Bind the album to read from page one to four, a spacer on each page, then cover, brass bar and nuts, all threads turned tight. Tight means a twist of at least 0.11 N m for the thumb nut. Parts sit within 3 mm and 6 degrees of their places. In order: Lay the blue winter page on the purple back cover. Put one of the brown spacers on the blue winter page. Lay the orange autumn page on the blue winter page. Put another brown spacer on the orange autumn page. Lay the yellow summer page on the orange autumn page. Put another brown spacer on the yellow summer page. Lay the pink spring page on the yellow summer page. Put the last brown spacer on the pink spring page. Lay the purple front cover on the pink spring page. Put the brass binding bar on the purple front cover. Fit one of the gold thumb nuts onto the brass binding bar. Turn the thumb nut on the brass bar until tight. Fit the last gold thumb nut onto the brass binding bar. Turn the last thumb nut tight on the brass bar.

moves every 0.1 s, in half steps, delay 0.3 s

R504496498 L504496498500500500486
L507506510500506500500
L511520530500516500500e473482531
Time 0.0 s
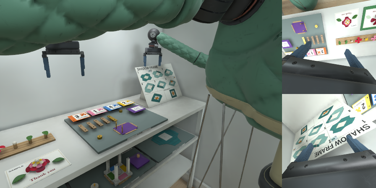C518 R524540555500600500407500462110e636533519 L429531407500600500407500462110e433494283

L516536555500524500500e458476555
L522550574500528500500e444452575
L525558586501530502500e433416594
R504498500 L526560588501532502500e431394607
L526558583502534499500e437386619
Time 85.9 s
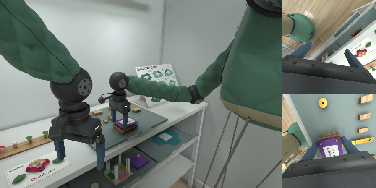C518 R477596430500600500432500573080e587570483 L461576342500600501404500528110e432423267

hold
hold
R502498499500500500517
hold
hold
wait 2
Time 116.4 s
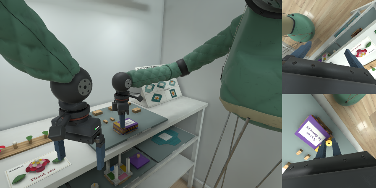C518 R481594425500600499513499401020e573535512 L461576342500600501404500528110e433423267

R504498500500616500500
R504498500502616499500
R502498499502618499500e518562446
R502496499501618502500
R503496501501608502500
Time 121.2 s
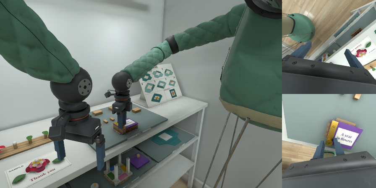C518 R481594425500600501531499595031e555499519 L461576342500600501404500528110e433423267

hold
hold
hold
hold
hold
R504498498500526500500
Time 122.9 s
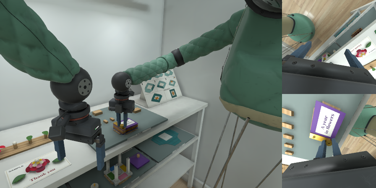C518 R481594425501600500594499465020e565519517 L461576342500600501404500528110e433423267

R504500498500618500500e520556474
R502498499500618500500
R502498499500616500500
R502498499500614500500
R502498499500614500500e519558466
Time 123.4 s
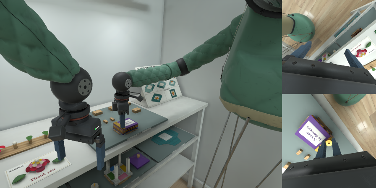C518 R481594425500600500513500401020e572533512 L461576342500600501404500528110e433423267

R503498501500616500500
R503498501500618500500
R503498501500614500500e520558452
R503500501500614500500
R503500501500616500500
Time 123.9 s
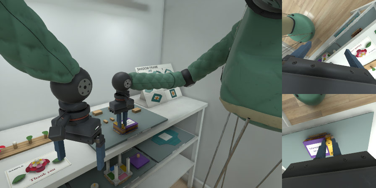C518 R481594425500600499419499441020e579549504 L461576342500600501404500528110e433423267

R504500500500592500500e513548451
R504498500500548500500
hold
hold
R503498501500498500511
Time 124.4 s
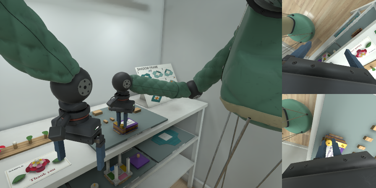C518 R481594425499600500404500529020e586564491 L461576341500600501404500528110e433423267

hold
hold
hold
R502498499500492500500
R502498499500452500500
R502496499500410500500
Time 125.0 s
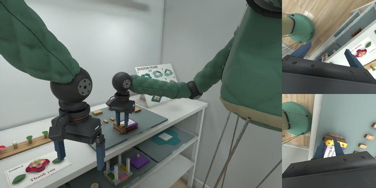C518 R481594425500600500405500531031e586565490 L461576342500600501404500528110e432423268

R503496501500390500500e467436555
R503496501500382500500
R503498501500384500500
R502496499498386501500e467438541
R504496500498382501500
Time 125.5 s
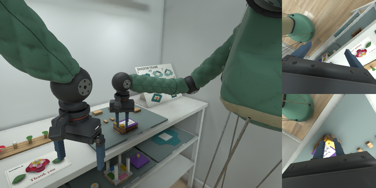C518 R481594425500600500406500466031e581553501 L461576342500600501404500528110e433423267

R503496501500382500500
R503496501499384498500
R503496501499382498500e465438524
R503496501500382500500
R502496499500384500500
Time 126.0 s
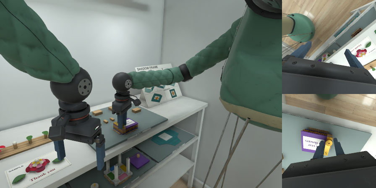C518 R481595425500600500474500404031e575540509 L461576342500600501404500528110e433423267

R504498498500382500500e465444515
R504498500500386500500
R503496501500384500500
R503496501499384498500
R503496501499382498500e467446505
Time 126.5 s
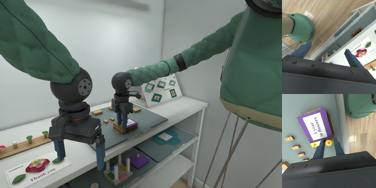C518 R481594425500600500572500431031e567524515 L461576342500600500404500528110e433423267

R503496501500382500500
R503496501500386500500
R502498499500382500500
R502498499500382500500e468450498
R503496501500392500500
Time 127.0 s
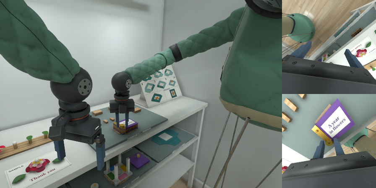C518 R481594425500600501595499530031e560510518 L461576342500600500404500528110e433423267

R503496501500434500500
R504498500500476500500
R504498500
hold
R503496501498500501479
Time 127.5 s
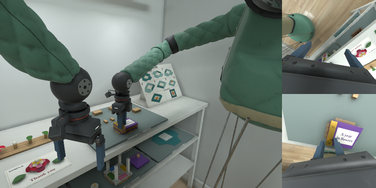C518 R481594425500600501531499595031e554498519 L461576342500600501404500528110e433423267

hold
hold
hold
hold
hold
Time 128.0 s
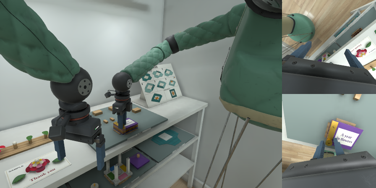C518 R481594425500600500530500595031e555498519 L461576342500600501404500528110e433423267

R502498499500508500500
R502498499500548500500
R503498501500590500500
R504498500500612500500e517548494
R504498500500618500500
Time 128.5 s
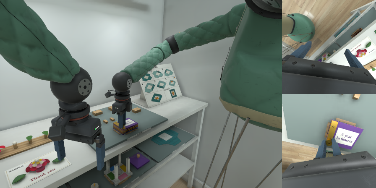C518 R481594425500600500543500590020e556500519 L461576342500600501404500528110e433423267

R504498500500616500500
R503498501500618500500
R502498499500618500500e518552487
R502498499500616500500
R503498501500616500500
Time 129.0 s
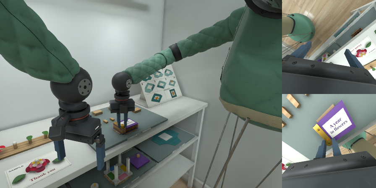C518 R481594425500600500598500518020e561511518 L461576342500600501404500528110e433423267

R504498500500616500500
R504498500500614500500e521554480
R504498498500616500500
R502498499500616500500
R502498499500618500500e522556473
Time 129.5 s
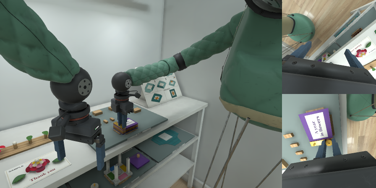C518 R481594425501600500563500422020e568525515 L461576342500600501404500528110e433423267

R502498499498618501500
R502498499501614502500
R502498499501618502500e521560462
R503498501500618500500
R503498501500616500500
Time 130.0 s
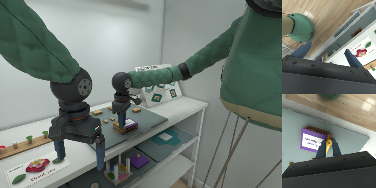C518 R481594425500600499453500412020e577543507 L461576342500600501404500528110e433423267

R504498500500616500500e520562450
R504498498500614500500
R502498499500610500500
R503498501501568502500
Re495510487
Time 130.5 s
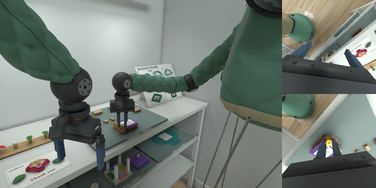C518 R481594425500600499401500489020e583556498 L461576342500600501404500528110e433423267

R503498501500504500500
hold
hold
R503498501500500500511
hold
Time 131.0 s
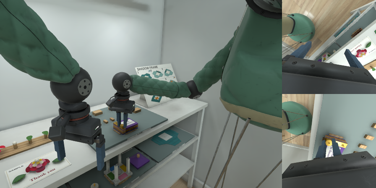C518 R481594425500600499405500530020e586564491 L461576342500600501404500528110e433423267

hold
hold
R502496499501492502500
R502496499501456502500
R503496501500416500500e472450541
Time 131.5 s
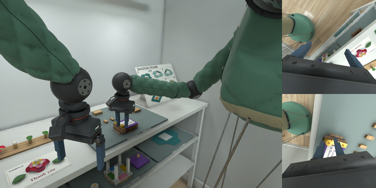C518 R481595425500600499405500530031e586565491 L461576342500600501404500528110e433423267

R504496500500396500500
R503496501500392500500
R503498501500394500500e467440541
R502496499499396498500
R504496498499394498500
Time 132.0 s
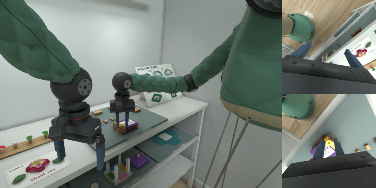C518 R481594425499600500405499470031e583556498 L461576342500600500404500528110e433423267

R504498500500394500500e468444530
R503498501500394500500
R503496501500394500500
R502496499499394498500
R503496501500398500500e471448517
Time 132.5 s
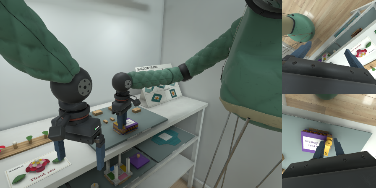C518 R481595425500600500472500404031e575541509 L461576342500600501404500528110e433423267

R504496498500436500500
R504496500500478500500
hold
R503498501
R503498501500500500479
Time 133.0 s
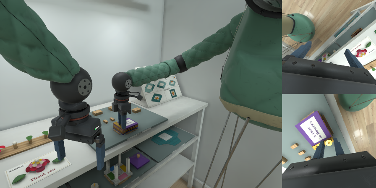C518 R481594425500600501546500411031e569528514 L461576342500600500404500528110e433423267

hold
hold
hold
R502498499500508500500
R502498499500538500500
R502498499500570500500
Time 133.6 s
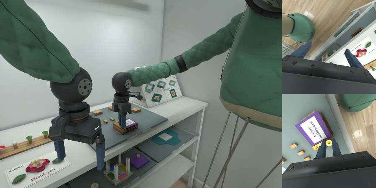C518 R481594425500600501547500412020e569528514 L461576342500600501404500528110e433423267

R504498498498586501500e515542481
R504498500500590500500
R504498500500592500500
R502498499500590500500
R502498499500588500500
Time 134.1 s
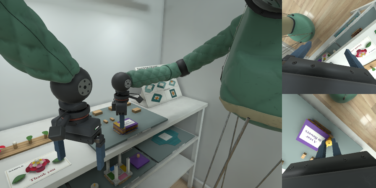C518 R481594425501600500498500400020e572534512 L461576342500600501404500528110e433423267

R502500499501580502500e513540473
R504500500501568502500
R504500500498550501500
R504500500498528501500
hold
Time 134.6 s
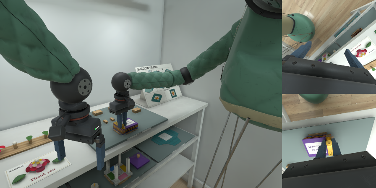C518 R481594425500600500425500434020e578548504 L461576342500600501404500528110e433423267

hold
R503498501
hold
hold
hold
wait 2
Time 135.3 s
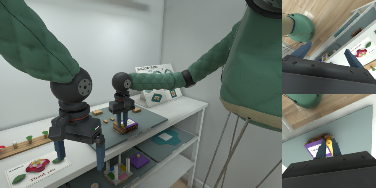C518 R481594425500600499418500443020e580550503 L461576342500600501404500528110e433423267

hold
hold
R503498501500500500516
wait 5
R502476508500470500500
R502458521500440500500
R495460556500420500500
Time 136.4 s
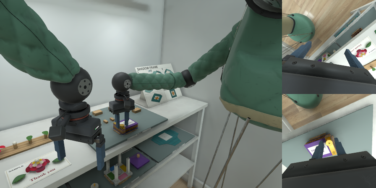C518 R481594425500600499417500444036e580550503 L461576342500600501404500528110e433423267

R490478588500412500500
R488490605500408500500e510422560
R489498602500406500500e511426553
R489502602500404500500e514432546
R490502599500404500500
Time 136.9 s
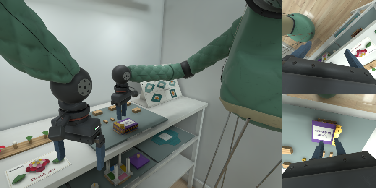C518 R478588441500600500473500404036e580533516 L461576342500600500404500528110e433423267

R490500597500406500500
R490502599501404502500
R490502599499404503500
R489502593498406501500e504456521
R490500583500410500500
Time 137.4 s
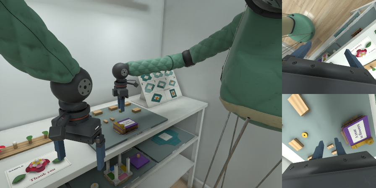C518 R475589465500600500549500413036e584520525 L461576342500600501404500528110e433423267

R495498561501418502500
R498498537501434502500
R501498515501466502500
R502498504500490500500
hold
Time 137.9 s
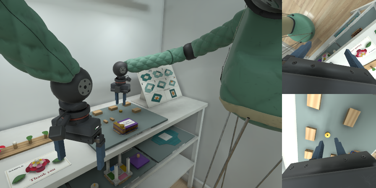C518 R472590486500600499597500475036e588509531 L461576342500600501404500528110e433423267

hold
R503516501
R503534501
R503546501
R502546499503500501500
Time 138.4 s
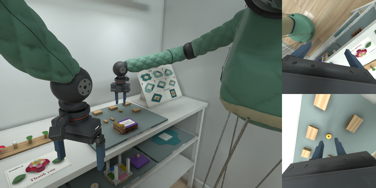C518 R472590487500600499599500484036e588508532 L461576342500600501404500528110e433423267

R502536499e483514488
R504524498
R503510501
hold
R503498501
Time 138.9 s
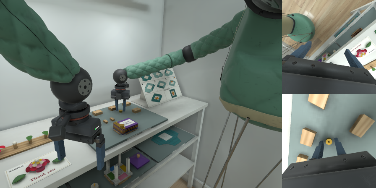C518 R472602487500600500599500484036e587513530 L461576342500600501404500528110e433423267

hold
R502498499500500500474
hold
hold
hold
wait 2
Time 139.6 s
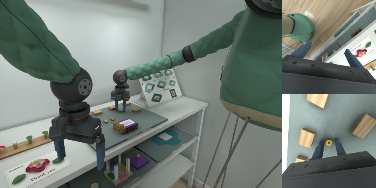C518 R472603487500600501599500484026e587513529 L461576342500600501404500528110e433423267

R504494500500498500500
R504476500500492500500
R503454496500482500500
R503436474500460500500
R502432445500436500500
R501450417499420498500
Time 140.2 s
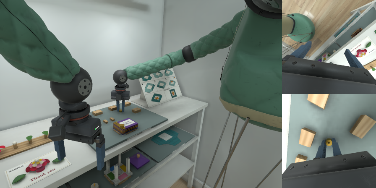C518 R472601487500600501599500486020e587512530 L461576342500600501404500528110e433423267

R502474402499412498500e445484485
R504494397500408500500e441490481
R501500396498404501500e438496475
R503504395497402499500e434498471
R502502398500404500500e433494469
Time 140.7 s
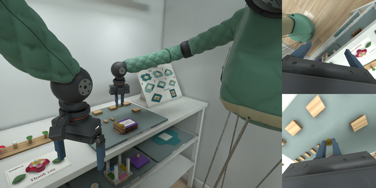C518 R472589471500600501590499544020e580505530 L462576341500600501404500528110e433423267

R504502402500404500500e432494467
R504502415500412500500e440492470
R502500438497422499500
R503498461498434501500
R504498482500458500500
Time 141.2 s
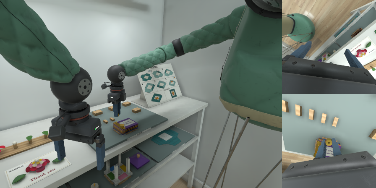C518 R472590444500600501523499597020e565503523 L461576342500600500404500528110e433423267

R504498496
hold
hold
hold
R502498499
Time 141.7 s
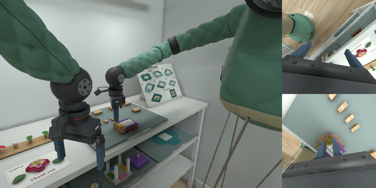C518 R472591434500600501475500597020e558500520 L461576342500600500404500528110e433423267

R502500499
R503504501
R503508501
R503510501
R504508500
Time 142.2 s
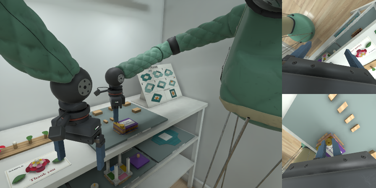C518 R472591434500600500475500597020e557500520 L461576341500600501404500528110e433423267

R504496500
hold
hold
hold
hold
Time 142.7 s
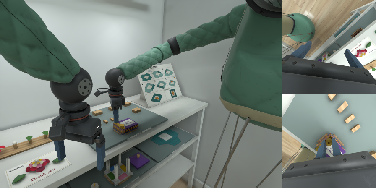C518 R472592434500600501475500597020e558501520 L462576342500600501404500528110e433423267

hold
hold
R504496500
R504498500
R503504501
R503508501
